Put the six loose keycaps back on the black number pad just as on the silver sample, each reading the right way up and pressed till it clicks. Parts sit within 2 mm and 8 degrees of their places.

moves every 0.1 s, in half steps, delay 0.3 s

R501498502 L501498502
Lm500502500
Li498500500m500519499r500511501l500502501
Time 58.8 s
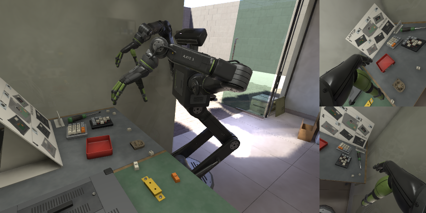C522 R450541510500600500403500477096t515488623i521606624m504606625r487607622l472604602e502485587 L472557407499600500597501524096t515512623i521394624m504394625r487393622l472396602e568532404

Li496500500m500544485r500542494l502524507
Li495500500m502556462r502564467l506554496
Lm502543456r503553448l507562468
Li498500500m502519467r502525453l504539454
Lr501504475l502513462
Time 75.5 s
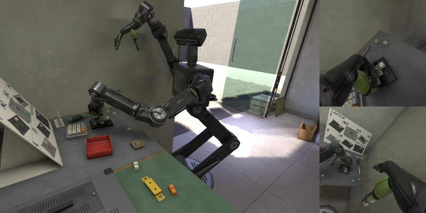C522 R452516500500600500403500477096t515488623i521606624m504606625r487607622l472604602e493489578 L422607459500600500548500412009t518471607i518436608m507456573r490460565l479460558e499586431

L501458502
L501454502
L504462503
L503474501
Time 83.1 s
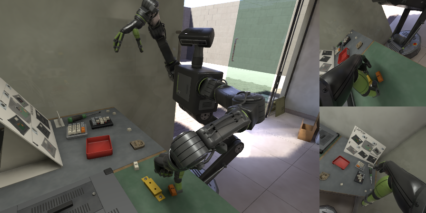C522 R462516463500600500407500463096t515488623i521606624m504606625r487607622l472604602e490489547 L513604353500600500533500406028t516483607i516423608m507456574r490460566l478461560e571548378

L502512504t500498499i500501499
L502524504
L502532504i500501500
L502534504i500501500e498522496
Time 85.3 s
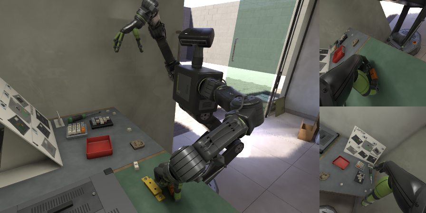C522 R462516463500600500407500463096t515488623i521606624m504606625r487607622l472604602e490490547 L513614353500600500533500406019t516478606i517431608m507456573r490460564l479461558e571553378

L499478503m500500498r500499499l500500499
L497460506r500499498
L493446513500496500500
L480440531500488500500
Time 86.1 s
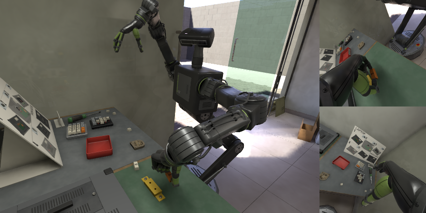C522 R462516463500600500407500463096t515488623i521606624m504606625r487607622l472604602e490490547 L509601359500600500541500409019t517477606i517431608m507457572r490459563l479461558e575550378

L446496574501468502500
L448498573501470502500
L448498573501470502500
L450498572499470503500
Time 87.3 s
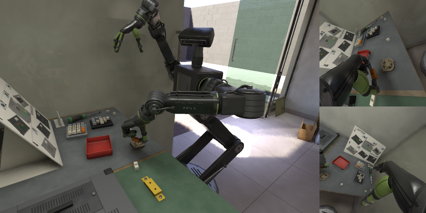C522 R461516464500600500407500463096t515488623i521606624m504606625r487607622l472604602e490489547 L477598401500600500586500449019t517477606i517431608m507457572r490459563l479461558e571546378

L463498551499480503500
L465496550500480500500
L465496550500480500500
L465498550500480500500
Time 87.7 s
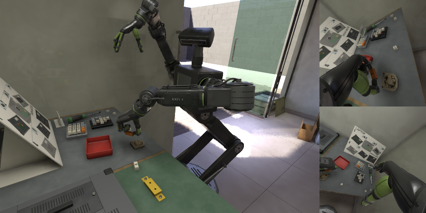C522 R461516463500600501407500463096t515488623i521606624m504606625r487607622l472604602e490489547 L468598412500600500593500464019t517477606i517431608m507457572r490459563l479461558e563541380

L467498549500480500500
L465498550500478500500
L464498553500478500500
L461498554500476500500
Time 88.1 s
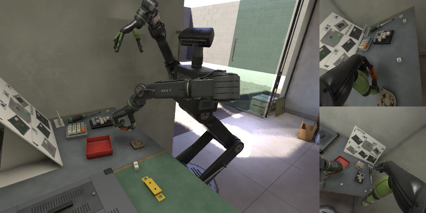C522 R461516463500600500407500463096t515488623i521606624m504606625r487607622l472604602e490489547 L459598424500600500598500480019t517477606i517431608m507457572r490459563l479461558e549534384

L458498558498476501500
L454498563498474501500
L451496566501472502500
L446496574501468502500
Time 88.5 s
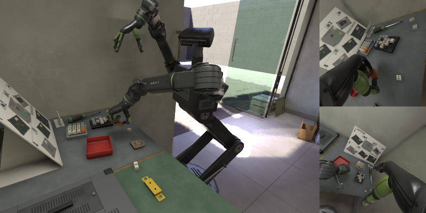C522 R462516463500600501407500463096t515488623i521606624m504606625r487607622l472604602e491489546 L452598434500600500600500495019t517477606i517431608m507457572r490459563l479461558e539531389

L443498580498466501500e413486584
L440498584498466501500e415488597
L439496582498466501500e422498602
L446498574500468500500e436508593
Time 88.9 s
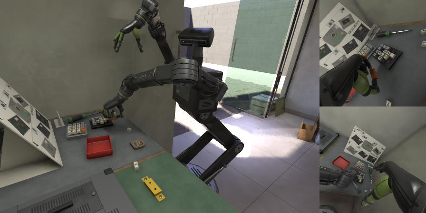C522 R461516463500600501407500463096t515488623i521606624m504606625r487607622l472604602e491489546 L439598451500600500598500521019t517477606i517431608m507457572r490459563l479461558e517527406

L457500561500474500500e452512580
L470498541499482503500
L482498525499490503500
L491498514500494500500
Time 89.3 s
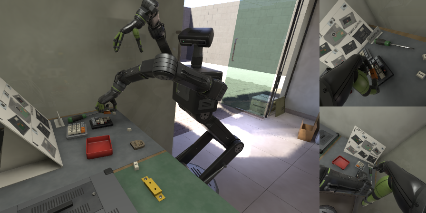C522 R461516464500600500407500463096t515488623i521606624m504606625r487607622l472604602e491489546 L428598465501600500591499541019t517477606i517431608m507457572r490459563l479461558e505528422

L499500503500498500500
hold
L502498499
hold
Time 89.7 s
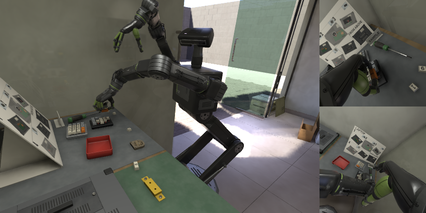C522 R461516464500600500407500463096t515488623i521606624m504606625r487607622l472604602e491490546 L424599470500600500588500548019t517477606i517431608m507457572r490459563l479461558e500530431

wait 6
L504498498
hold
hold
hold
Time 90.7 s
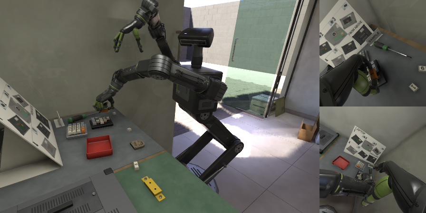C522 R461516464500600500407500463096t515488623i521606624m504606625r487607622l472604602e491490546 L424599470500600500588500547019t517477606i517431608m507457572r490459563l479461558e500530431

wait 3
L502506499
L504514498
L504522498
L502524499
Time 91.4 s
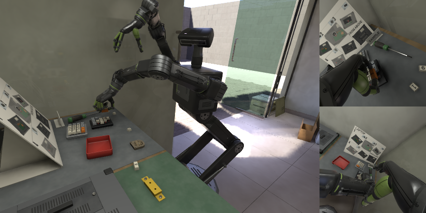C522 R461516464500600500407500463096t515488623i521606624m504606625r487607622l472604602e491490546 L424599470500600500588500547019t517477606i517431608m507457572r490459563l479461558e500530431

L502522499
L502518499
L503510501
L503506501
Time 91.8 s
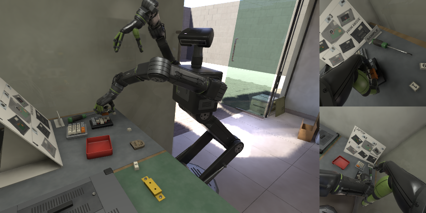C522 R461516464500600500407500463096t515488623i521606624m504606625r487607622l472604602e491490546 L424605469500600500588500547019t517477606i517431608m507457572r490459563l479461558e499533430

hold
hold
hold
Li500501500
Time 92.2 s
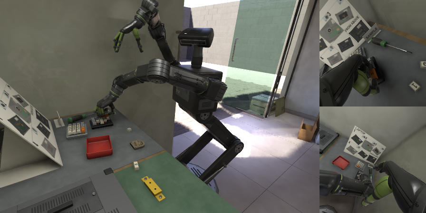C522 R461516464500600500407500463096t515488623i521606624m504606625r487607622l472604602e491490546 L424607469500600500588500547019t517477606i517431608m507457572r490459563l479461558e499534430

L501498502500498500500i500501500
Lt500502500i500498500
Lt500503501i500497500
Lt500503500
Lt500501500i500497500m500500501r500500501l500500501
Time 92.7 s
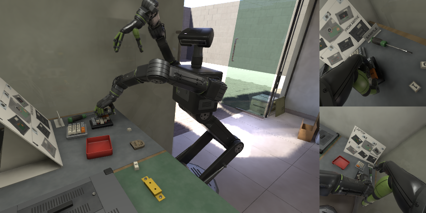C522 R461516464500600500407500463096t515488623i521606624m504606625r487607622l472604602e491490546 L424607469500600500588500548019t517477606i517430608m507457572r490459563l479461558e498534430

L506486495t499503500i499495500m500500502r500500502
L510466485500502500500t499503500e515474485
L523456463l500500501
L543462435500504500500r500501501
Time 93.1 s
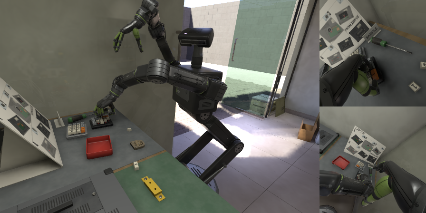C522 R461516464500600500407500463096t515488623i521606624m504606625r487607622l472604602e491490546 L424606469500600500588500548024t517480606i517426608m507457573r490459564l478461559e499533430

L556476417500506500500t501495500i501505500m500500501
L558488408500506500500e565482416
L560496408500506500500i501505500e569488421
L559498410502506499500i500505500e574496422
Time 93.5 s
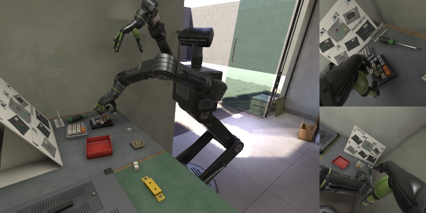C522 R461516464500600500407500463096t515488623i521606624m504606625r487607622l472604602e491489547 L432599457500600500589500545027t516482606i516424608m507457574r490460566l478461559e508527417

L559498410502506499500t500499500i500504500e579504427
L559498410499506498500t500501500e584508431
L559498410499506498500m500500499r500500499l501500499e586514437
L559498410500506500500t500497500i500501500m499500500r499500500l501500500e592528438
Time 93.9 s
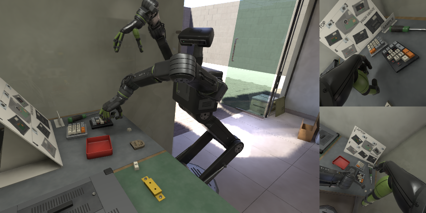C522 R461516464500600500407500463096t515488623i521606624m504606625r487607622l472604602e491489547 L443598439499600500591500542019t517478607i517430608m507457574r490460566l478461559e520525404

L559498410500504500500t500499500m500500499e595544441
L558496408499504498500i500501500m500500499r500499499l500500499e597542452
L556498409499506498500t500500499m501500500r500499500l500500501e597546460
L557498411500506500500t500499500i500501500m500500499r500500499l500500499e594554469
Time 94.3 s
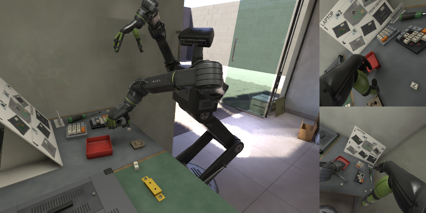C522 R462516463500600500407500463096t515488623i521606624m504606625r487607622l472604602e491489546 L458598416499600500593500538017t517476607i517432608m506457574r490460566l479461559e545532386

L557498411500506500500t500499500m500500501r500500501l500500501e593548478
L557500411498506501500t500499500m499500499r500500499l500500499e585538489
L553504420t501498500i500499500m500500501r500500501l500500501
L545510431499504498500
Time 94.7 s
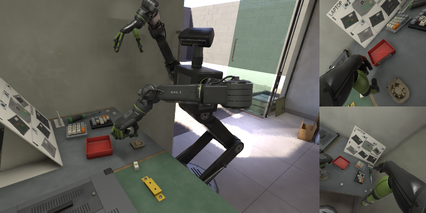C522 R462516463500600500407500463096t515488623i521606624m504606625r487607622l472604602e490489547 L469598398500600501594500534016t517476606i517433608m507457573r490460565l479461559e561540380

L533518451499504498500m500500501
L517522473
L508516489
hold
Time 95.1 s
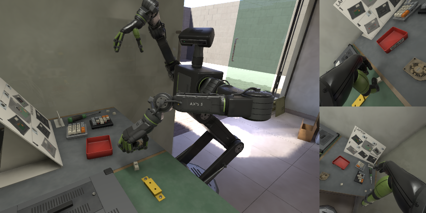C522 R462516463500600500407500463096t515488623i521606624m504606625r487607622l472604602e490489547 L479601381500600500595500531015t517474606i517432608m506457574r490460566l478461560e577548378

hold
hold
hold
hold
L498498505
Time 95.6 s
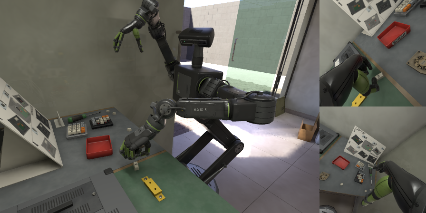C522 R462516464500600500407500463096t515488623i521606624m504606625r487607622l472604602e490489547 L481604378500600500595500530014t518474606i517432608m506457574r490460566l478461560e580550379

hold
hold
L501496502
hold
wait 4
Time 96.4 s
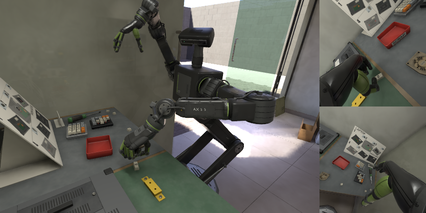C522 R462516463500600500407500463096t515488623i521606624m504606625r487607622l472604602e490489547 L481604378500600500595500530014t518474606i517432608m506457574r490460566l478461560e580550379

L501512502t500499500i500501500r500500499l501500499
L501526502m500500499
L501536502m500500499
L501538502i500501500r500500499
L501530502500498500500m500500501r500500501l500500501
L501518502t500499500i500501500m500499500r500499500l500499500e504514498
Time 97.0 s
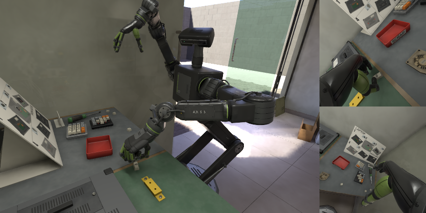C522 R462516463500600500407500463096t515488623i521606624m504606625r487607622l472604602e490489547 L481608378500600500595500530014t518473606i517433608m506457574r490460565l479461559e579550378

L501506502m500500499r500500499l500500499
Lm500500501r500500501l500500501
Ll500500501
Lt500496500i501505500r500500501l500500501
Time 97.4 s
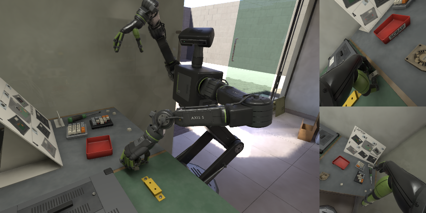C522 R461516463500600500407500463096t515488623i521606624m504606625r487607622l472604602e490489547 L480614378500600500595500531013t518472606i517434608m506456573r490459566l479461559e579552378

Lt500496500
Lt500496500i501505500
Lt500497500i500505500
Li500505500
Lt500502500i500505500
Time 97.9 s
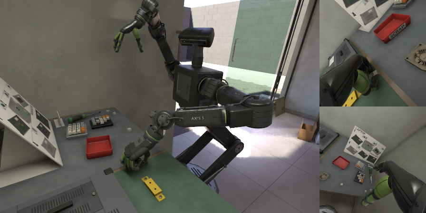C522 R462516463500600500407500463096t515488623i521606624m504606625r487607622l472604602e490489547 L480614378500600500595500531007t518469606i518438608m506457574r490460566l478461560e579553378

Lt500501499i500501499m500500499r500500499
Lm500500498r500500498l501500498
Lt500497499i500501499
Lm500500498r500500498
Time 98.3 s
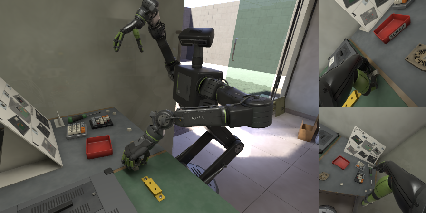C522 R462516464500600500407500463096t515488623i521606624m504606625r487607622l472604602e490489547 L480614378500600500595500531005t518468607i518441609m506457574r490460566l478461560e579553378

Lt500498500
hold
Ll500500499
R504496495 L501494502
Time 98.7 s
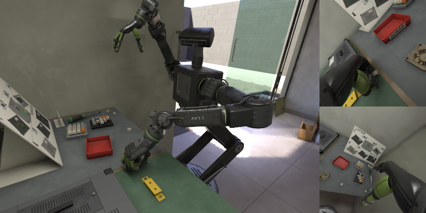C522 R462516464500600500407500463096t515488623i521606624m504606625r487607622l472604602e490489547 L481614378500600500595500531004t518468607i518441608m506457572r490460564l479461558e579553378

R510488481 L501486502
R518488461 L501472502
R527492443e512514433 L501456502
R528498438e505522427 L501446502
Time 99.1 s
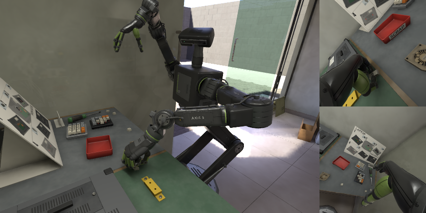C522 R462515461500600500407500463096t515488623i521606624m504606625r487607622l472604602e491489544 L481613378500600500595500531004t518468607i518441608m506457572r490460563l479461557e579553378

R524502447e502522436 L501440502
R517504464e503518453 L499444503
R509508479 L499458503
R507506492 L499474503
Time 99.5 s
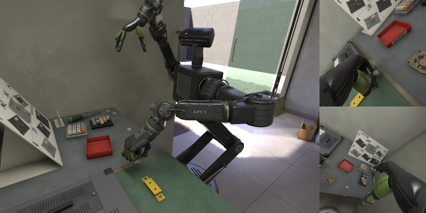C522 R468514448500600501407500463096t515488623i521606624m504606625r487607622l472604602e493493530 L481602378500600500595500531004t518468607i518441608m506457572r490460563l479461557e580551378

R504502498
L502496504
hold
hold
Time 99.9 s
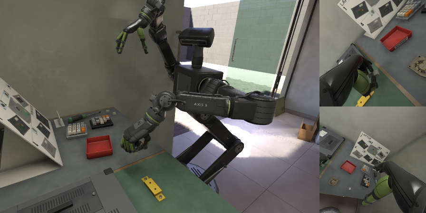C522 R469516445500600501407500463096t515488623i521606624m504606625r487607622l472604602e493495527 L481597378500600500595500531004t518468607i518441608m506457572r490460563l479461557e580550378

hold
hold
R503498505
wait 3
B501498495
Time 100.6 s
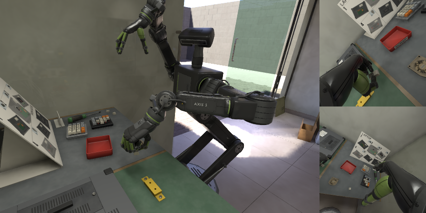C522 R469516445500600500407500463096t515488623i521606624m504606625r487607622l472604602e493494527 L481597378500600500595500531004t518468607i518441608m506457572r490460563l479461557e580550378

B503491482
B507481464
B509473449
B510469441
B510469442
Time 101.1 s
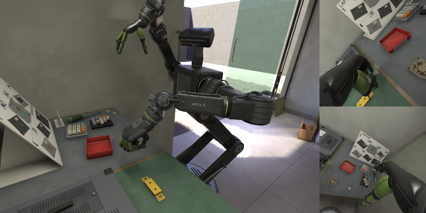C522 R466516449500600501406500466096t515488623i521606624m504606625r487607622l472604602e491494534 L475597382500600501596500528004t518468607i518441608m506457572r490460563l479461557e570550381

B509473451
B506482465
B502492484
hold
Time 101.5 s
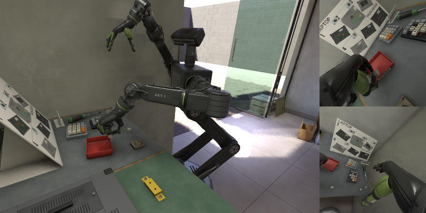C522 R448516476500600500402500481096t515488623i521606624m504606625r487607622l472604602e488494551 L447596407500600500599500512004t518468607i518441608m506457572r490460563l479461557e545550388

L504498495
R501498502
hold
hold
